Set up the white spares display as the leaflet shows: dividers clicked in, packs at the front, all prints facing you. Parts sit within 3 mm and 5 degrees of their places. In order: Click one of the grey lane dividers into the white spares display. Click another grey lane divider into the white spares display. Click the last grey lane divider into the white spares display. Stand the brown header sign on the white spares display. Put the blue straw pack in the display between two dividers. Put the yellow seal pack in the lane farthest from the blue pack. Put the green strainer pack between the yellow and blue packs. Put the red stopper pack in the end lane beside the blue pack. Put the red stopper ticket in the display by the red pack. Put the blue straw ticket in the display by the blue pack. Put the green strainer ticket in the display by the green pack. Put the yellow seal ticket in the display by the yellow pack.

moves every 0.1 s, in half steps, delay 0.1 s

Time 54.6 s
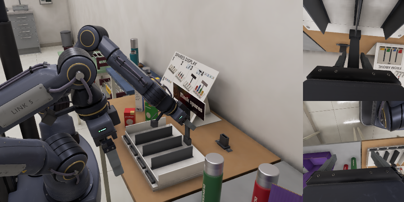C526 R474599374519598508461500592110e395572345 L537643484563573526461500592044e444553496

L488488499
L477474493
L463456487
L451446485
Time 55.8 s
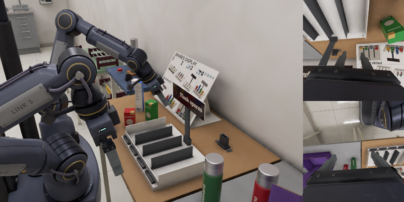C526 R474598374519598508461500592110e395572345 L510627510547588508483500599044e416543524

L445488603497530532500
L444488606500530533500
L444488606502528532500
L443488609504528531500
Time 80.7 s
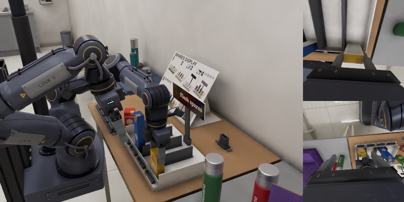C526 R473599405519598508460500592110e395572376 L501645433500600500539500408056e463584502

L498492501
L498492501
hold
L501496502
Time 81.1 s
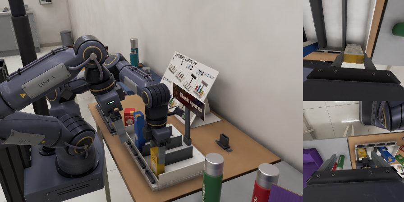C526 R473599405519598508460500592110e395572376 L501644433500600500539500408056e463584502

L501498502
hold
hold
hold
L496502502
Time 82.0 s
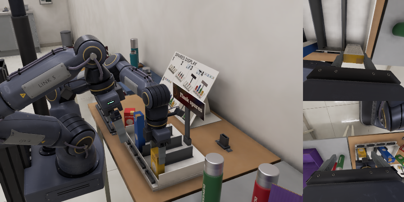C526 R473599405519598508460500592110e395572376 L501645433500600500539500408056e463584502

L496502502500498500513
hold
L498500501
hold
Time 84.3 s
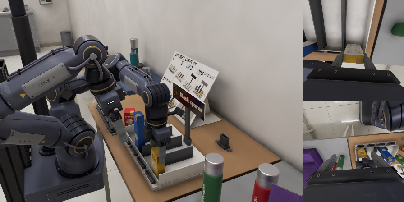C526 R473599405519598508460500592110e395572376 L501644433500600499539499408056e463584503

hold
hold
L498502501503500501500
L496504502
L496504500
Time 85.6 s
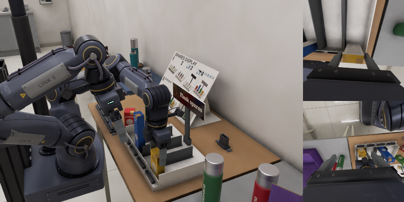C526 R473599405519598508460500592110e395572376 L501645433500600500539500408069e463584502

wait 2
L496482502
L497460504
L498432505500498500500
L500416513500492500500
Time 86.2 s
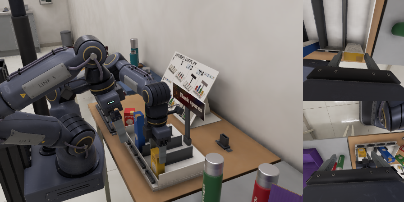C526 R473599405519598508460500592110e395572376 L501643433500600500539500408069e462583502

L499408536500480500500
L498414561500468500491
L499434587500454500500e493456574
L500458604500442500500e492460592
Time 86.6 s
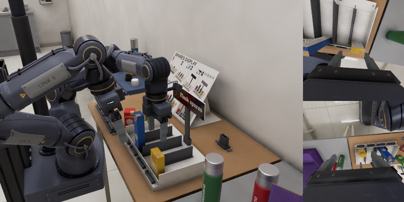C526 R473599405519598508460500592110e395572376 L501622441500600500552500415069e459574506

L500476613500436500500e487460599
L498490614500436500500e481464597
L497498612500436500500
L496502614501436502500
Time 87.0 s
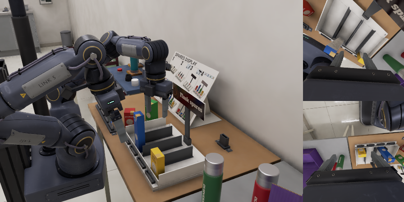C526 R473598405519598508460500592110e395572376 L502617464500600500584500446060e456565528

L492508614501436502500
L488516612500436500500
L481524606502436499500
L479530607500436500500
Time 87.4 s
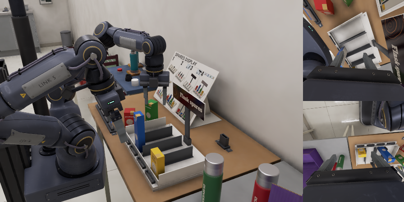C526 R473599405519598508460500592110e395572376 L500619489500600500600500493060e447559546

L482530608500436500500e451484561
L486526612501436502500e452488553
L490522611501440502500e454490544
L493522612500442500500
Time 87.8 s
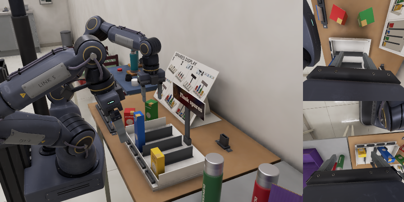C526 R473598405519598508460500592110e395572376 L497625512500600500592500540060e436555559

L495526606500456500500
L495534597500468500500
L495540569502482499500
L496540539
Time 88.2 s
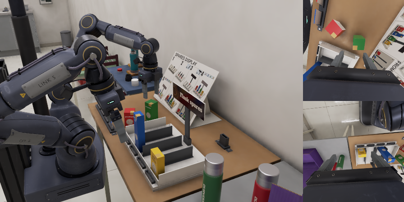C526 R473598405519598508460500592110e395572376 L496632535500600500572500569060e427554567

L499528516
L499514503500500500500
hold
hold
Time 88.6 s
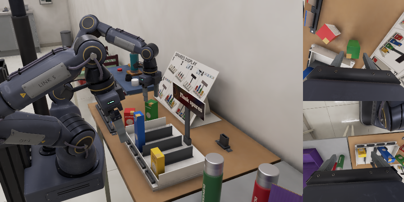C526 R473598405519598508460500592110e395572376 L496638540500600500570500571060e427555569

L498500501
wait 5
L499498498
hold
hold
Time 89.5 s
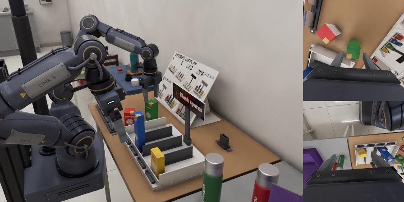C526 R473598405519598508460500592110e395572376 L496638540500600500570500571060e427555569

hold
L499512498
L499524498
L499530498
L500530500
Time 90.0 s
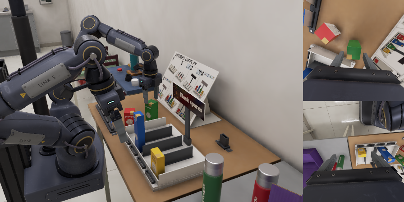C526 R473598405519598508460500592110e395572376 L496641540500600500570500571060e429556569

L498526501
L498520501
L498512501
L498506501
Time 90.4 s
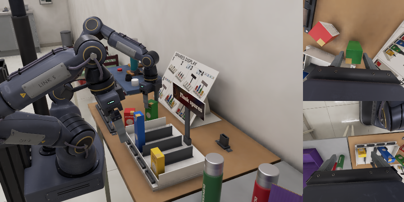C526 R473598405519598508460500592110e395572376 L496647540500600500570500571060e431557569

hold
hold
L498498501498500501482
hold
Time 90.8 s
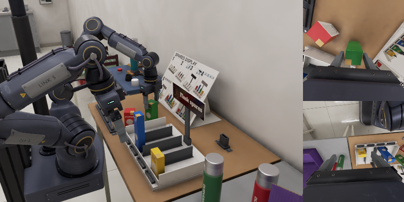C526 R473598405519598508460500592110e395572376 L496648540500600500570500571060e431557570

hold
hold
hold
hold
L497482499
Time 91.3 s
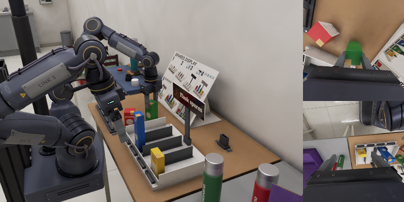C526 R473598405519598508460500592110e395572376 L496648540499600500570501571045e431558570

L498462496
L500438487499502498500
L502420472500504500500
L506424442500508500500
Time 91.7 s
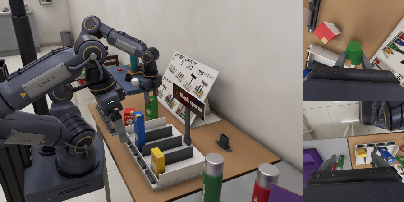C526 R473598406519598508460500592110e395572376 L496640538500600499570500571044e429555569

L509438416502512499500e523496469
L512460399502514499500
L515476391500516500500
L521488389500516500500
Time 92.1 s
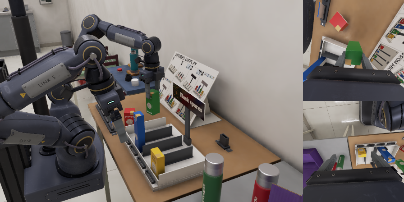C526 R473598405519598508460500592110e395572376 L498627525500600500575500566044e433554562

L527494392500516500500
L537500394499516498500
L538504394499516498500
L521500395500516500500
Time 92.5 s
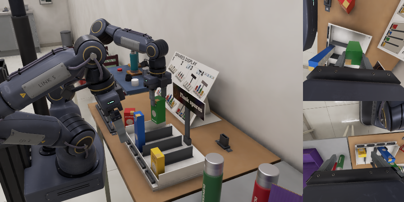C526 R473598405519598508460500592110e395572376 L505625497500600500583500555044e446558548

L500492392500516500500
L476484392499516498500
L458482401497514499500e503502446
L448494407497510499500e501502451
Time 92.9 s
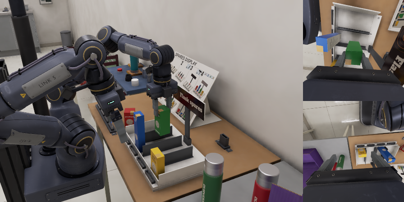C526 R474599405519598508460500592110e395572376 L506624474500600501589500545044e453562531

L449516420499506498500e501504455
L460546439
L476572463
L489574485
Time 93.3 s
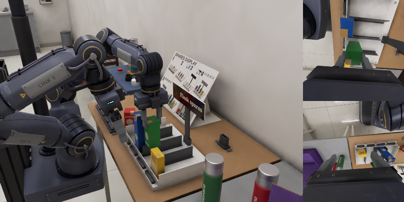C526 R473599405519598508460500592110e395572376 L496628456501600500592499540044e453563521

L495556498
L497534504
L499514503
hold
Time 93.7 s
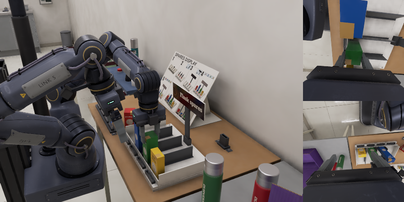C526 R473598405519598508460500592110e395572376 L495641454501600500592499540044e456566520

L498500501
hold
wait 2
L496502502501502502500
L496504502
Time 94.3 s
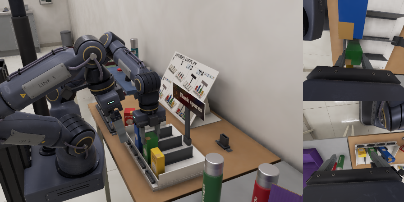C526 R473599405519598508460500592110e395572376 L495641454501600500592499540044e456566520

L496506502
hold
L498502501
L498500501500500500513
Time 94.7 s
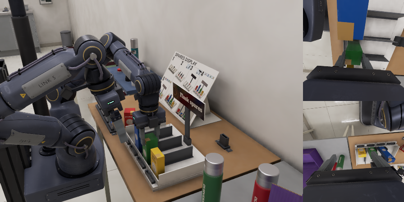C526 R473599405519598508460500592110e395572376 L495643454500600500592500539044e456567520

hold
hold
hold
hold
hold
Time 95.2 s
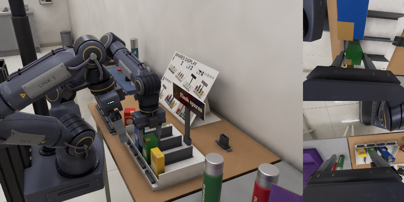C526 R473599405519598508460500592110e395572376 L495643454500600500592500539057e457567520

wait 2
L498480501
L499458503
L500430509
L502412519
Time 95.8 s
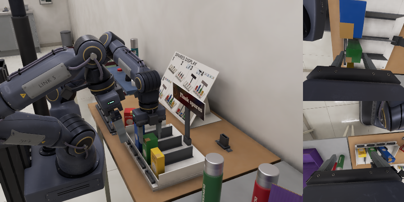C526 R473599405519598508460500592110e395572376 L495638454500600500592500539057e455565520

L508408545
L514422573500500500507e484478550
L516446596
L516476610
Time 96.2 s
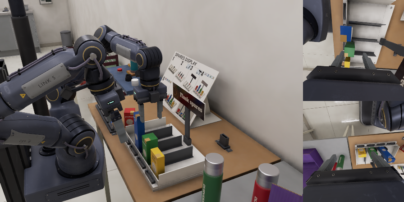C526 R473598405519598508460500592110e395572376 L497620463500600500592500539057e451560527

L511510612
L504536608
L497548592
L492550577
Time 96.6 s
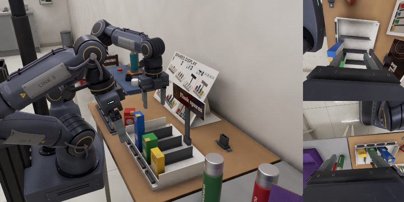C526 R473599405519598508460500592110e395572376 L499621487500600500592500539064e446557543

L491538551
L494522529
L496510515
hold
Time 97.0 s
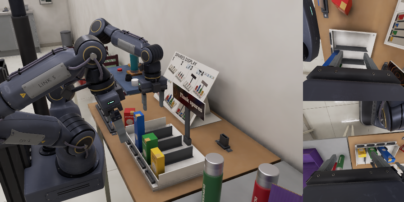C526 R473599405519598508460500592110e395572376 L498629498500600500592500539064e443557552

L498500501
hold
B499500500
B493504500
B482510500
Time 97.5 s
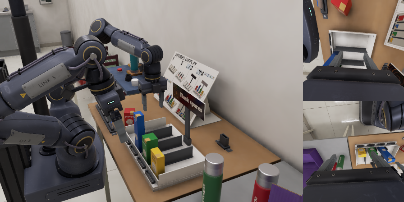C526 R473599405519598508460500592110e395572376 L498630499500600500592500539064e443557552

B469517500
B459523500
B452527500
B449528500
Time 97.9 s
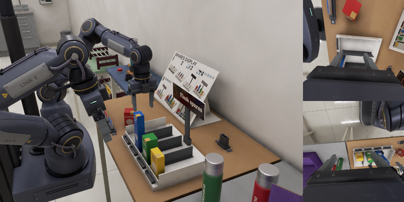C526 R460598407519598508460500592110e381573378 L484630500500600500592500539064e428557554

B449528500
B453525500
B461521500
B472516500
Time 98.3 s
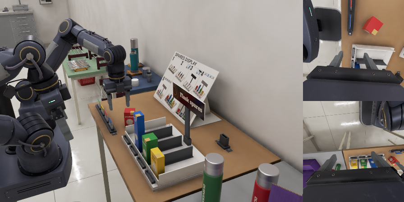C526 R437598409519598508460500592110e356572380 L462630503500600500592500539064e404557556

B485509500
hold
hold
hold
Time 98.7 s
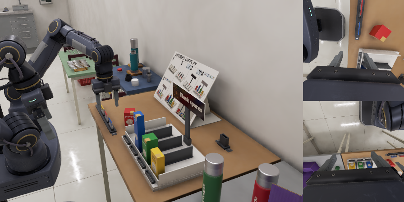C526 R425598410519598508460500592110e347572381 L450630504500600500592500539064e395557557

hold
hold
L508502516500494500500
L521506530500484500500
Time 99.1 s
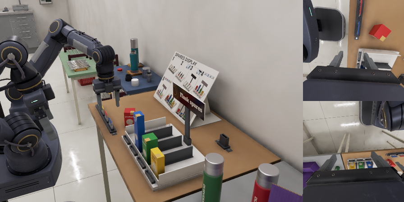C526 R426599410519598508460500592110e347572381 L450630504500600500592500539064e395557557

L528508540500466500500
L530508545499448498500
L530508550499436498500
L528508551500434500500
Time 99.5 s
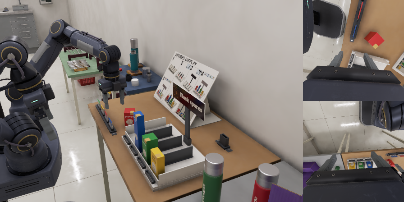C526 R426599410519598508460500592110e347572381 L455631510500600500583500556064e395558558

L531512552500432500500
L529518548500434500500
L528524545500434500500
L526528541502438499500
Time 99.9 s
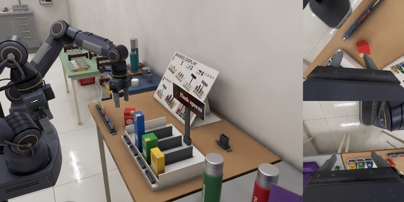C526 R426599410519598508460500592110e347572381 L463635522500600500540500592064e396559558

L523536535502454499500
L518540529499472498500e518520509
L510530517499486498500e511516510
L501512506
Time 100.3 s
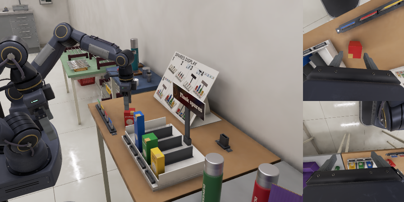C526 R426599410519598508460500592110e347572381 L469643530500600500505500600064e399562559

L497502499
L498500501
L498500501500500500500
hold
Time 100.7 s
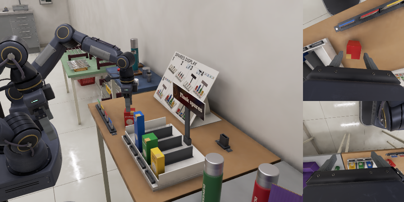C526 R426599410519598508460500592110e347572381 L469645531500600500503500600064e400563559

hold
L498510501
L498522501
L498528501
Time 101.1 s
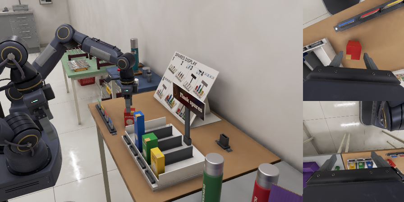C526 R426599410519598508460500592110e347572381 L469646531500600500503500600064e400563559

L498530501
L498526501
L498520501
L498512501
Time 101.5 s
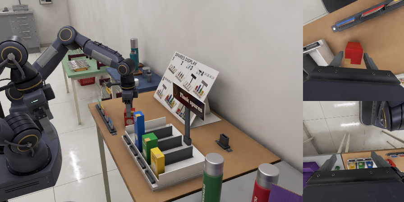C526 R426599410519598508460500592110e347572381 L469653531500600500503500600064e402565560

hold
hold
L498498501500500500482
hold
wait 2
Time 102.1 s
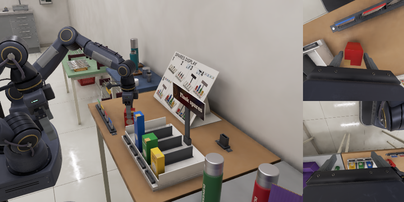C526 R426599410519598508460500592110e347572381 L470654531500600500503500600064e403566560

hold
hold
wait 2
L497480499
L498458496499504498500
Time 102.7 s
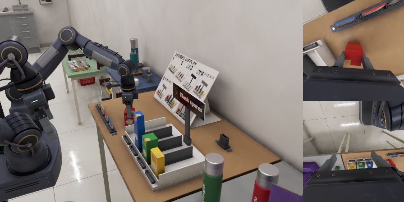C526 R426599410519598508460500592110e347572381 L470654531500600500503500600048e403566560

L502432486499522498500
L505420469500540500500
L512428446500556500500
L515446429500564500500
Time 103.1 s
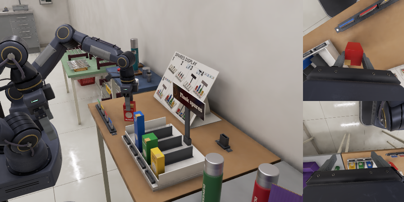C526 R426598410519598508460500592110e347572381 L470641527500600500519500598048e401563558

L516464417500568500500
L514476412500568500500
L516486411500568500500
L518498416500566500500
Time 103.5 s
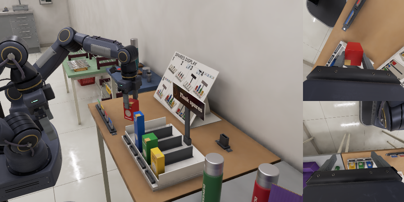C526 R426599410519598508460500592110e347572381 L474632510500600500564500577048e406566549

L516526435500556500500e535540462
L512552450499546498500
L506564475499526498500
L500562491500510500500
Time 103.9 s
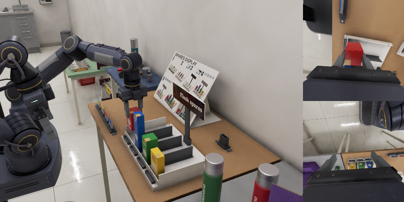C526 R426599410519598508460500592110e347572381 L478636496499600500588501547048e414574540

L498542501
L496520502
hold
hold
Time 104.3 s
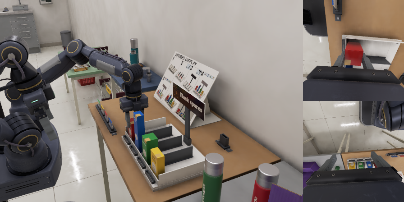C526 R426599410519598508460500592110e347572381 L478647494499600500592501539048e416577539

hold
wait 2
L498500501499500498500
L498504501
L496504502
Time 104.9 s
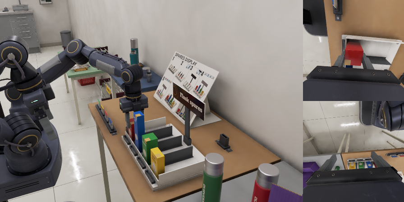C526 R426599410519598508460500592110e347572381 L478647494500600500592500539048e416577540

L496504502
hold
L498502501499500498513
hold
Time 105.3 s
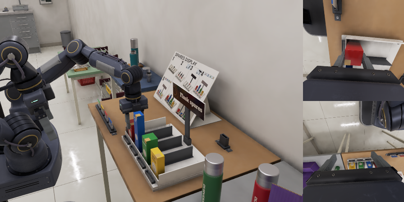C526 R426599410519598508460500592110e347572381 L478649494500600500592500540048e416577540

L498498501500500500500
hold
hold
hold
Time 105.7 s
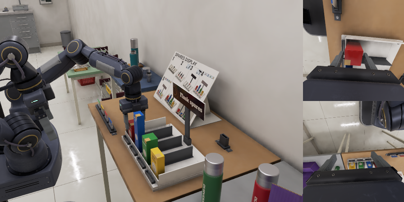C526 R426599410519598508460500592110e347572381 L478649494500600500592500540061e416577540

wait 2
L496480502
L495460503
L489446510500498500500
L479446521497490499500
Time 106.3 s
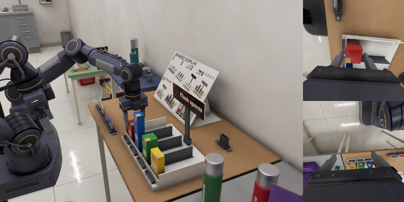C526 R426599410519598508460500592110e347572381 L478645494500600500592500540061e415575540

L460460543496470497500
L445478561494450496505
L440492566494440496500
L444502564493434494500e437454558
